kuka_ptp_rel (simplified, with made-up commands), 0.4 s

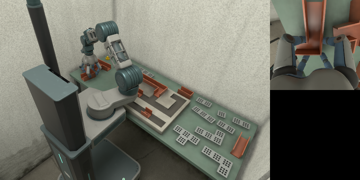R joints 21 -98 41 88 0 52 133, 314 373 38, 0 0 -100, 57 -82 0, 66, tips 0 -46 157, 41 0 156, 0 38 156, -41 0 157. Torso joints 563. Base. Camera -384 -527 857, 61 43 -66, 62 -78 6

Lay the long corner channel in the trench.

PTP_REL {A1 2.71, A2 -1.66, A3 -6.58, A4 3.05, A5 -0.26, A6 3.08, A7 1.79}
GRIP(50.6)
SET_thumb({thumb_x 0.0, thumb_y 2.2, thumb_z -0.7})
SET_index({index_x -0.6, index_y -1.0, index_z 0.2})
SET_middle({middle_x 0.0, middle_y 0.0, middle_z 0.4})
SET_ring({ring_x 0.0, ring_y -1.0, ring_z 0.8})
